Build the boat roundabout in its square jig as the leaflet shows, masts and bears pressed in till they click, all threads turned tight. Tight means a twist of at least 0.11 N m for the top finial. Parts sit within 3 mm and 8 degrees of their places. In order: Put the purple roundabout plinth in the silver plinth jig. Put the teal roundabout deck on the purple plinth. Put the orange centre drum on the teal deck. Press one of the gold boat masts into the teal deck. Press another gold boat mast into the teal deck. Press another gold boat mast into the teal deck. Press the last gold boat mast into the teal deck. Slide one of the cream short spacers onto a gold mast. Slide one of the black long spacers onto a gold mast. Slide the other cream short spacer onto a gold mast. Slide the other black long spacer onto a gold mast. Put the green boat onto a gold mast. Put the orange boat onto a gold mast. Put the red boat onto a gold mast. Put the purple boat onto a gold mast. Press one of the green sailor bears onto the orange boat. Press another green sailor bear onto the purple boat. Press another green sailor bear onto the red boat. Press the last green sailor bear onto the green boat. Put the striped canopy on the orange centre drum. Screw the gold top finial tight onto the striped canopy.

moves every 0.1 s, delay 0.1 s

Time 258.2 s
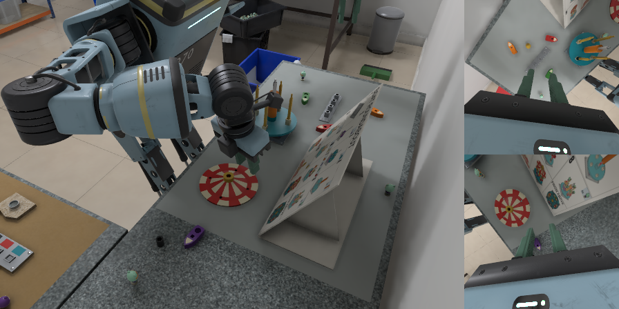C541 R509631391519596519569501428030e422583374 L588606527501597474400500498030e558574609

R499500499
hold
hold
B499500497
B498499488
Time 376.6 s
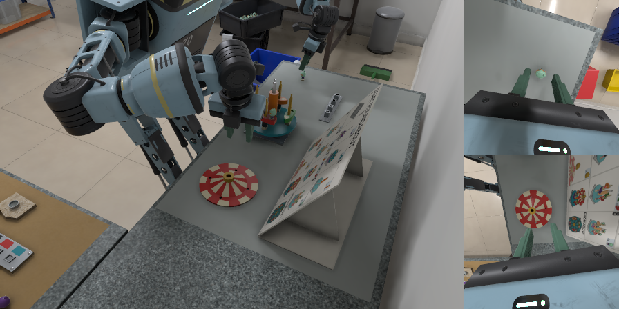C541 R505630415508597525594500467035e425596398 L571671578478597511546500589043e554597640

hold
hold
hold
L501506499
L501512499500499500500
L500518499
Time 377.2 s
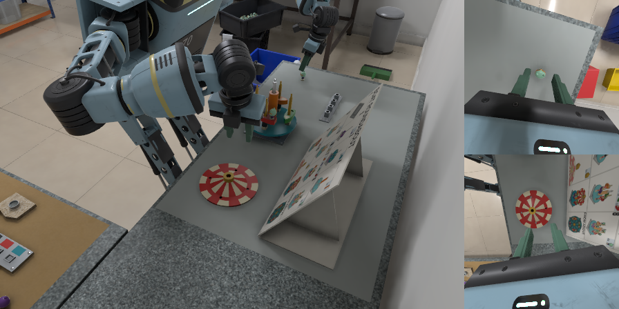C541 R505630415508597525594500467035e425596398 L571672577479597511546500589043e554597639

L500520499
L500517500
L501512500500500500460
L500506500500500500460
L500502500500500500460
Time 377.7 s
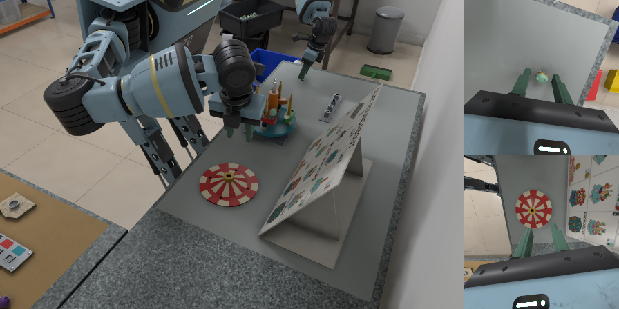C541 R505630415508597525594500467035e425596398 L572681577478597511545500589041e555600637

hold
L500499500
L499494498
L498489493500498500500
L495488482500492500500
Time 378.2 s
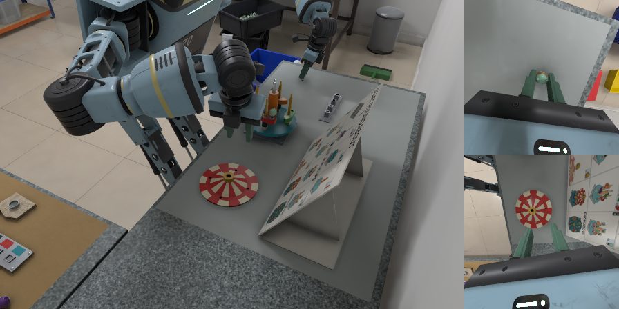C541 R505630415508597525594500467035e425596398 L571680577478597511545500589022e555600637

L491488470500486500500
L488487460500480500500e512496479
L486486454500475500500e513495476
L486485451500473500500e513496473
L485485451499472500500
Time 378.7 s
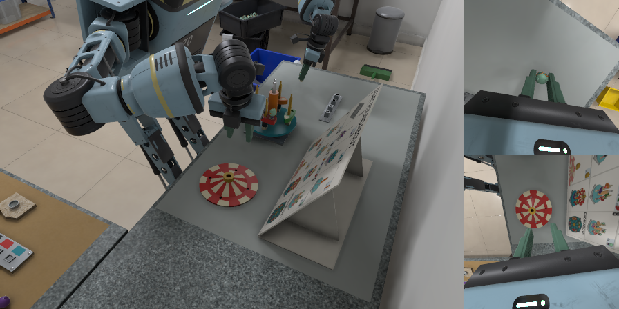C541 R505630415508597525594500467035e425596398 L566673560476597505517500598022e560598629

L486484450499472499500
L486485451500471500500
L487484450500471500500
L487484451499472500500e508493468
L487485451499472500500e507491466
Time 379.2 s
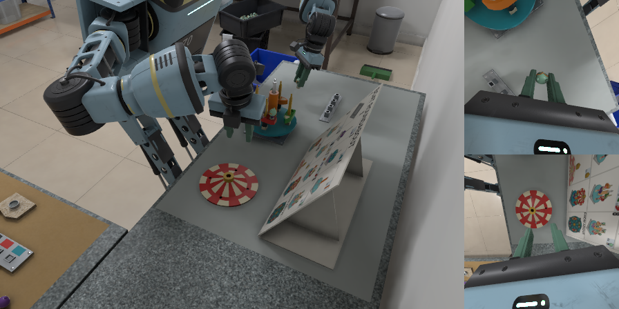C541 R505630415508597524594500467035e425596398 L559665534477597493466499594022e566597613

L487486452500472500500
L487486451500472500500
L487487451499472499500
L488492454499475499500
L489497460499479500500
